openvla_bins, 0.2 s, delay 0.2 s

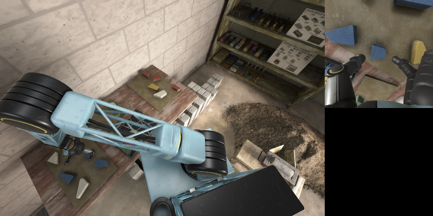R -531 302 911, -2 51 86, -99 -10 4, 75, tips 0 -50 176, 30 122 160, 0 48 178, -30 124 157. Base. Camera 1024, 0 -52 -85

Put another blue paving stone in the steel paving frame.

128 134 138 128 128 128 107 128 129 128 128 128 128 128 126 128 128 128 128 128 128 128
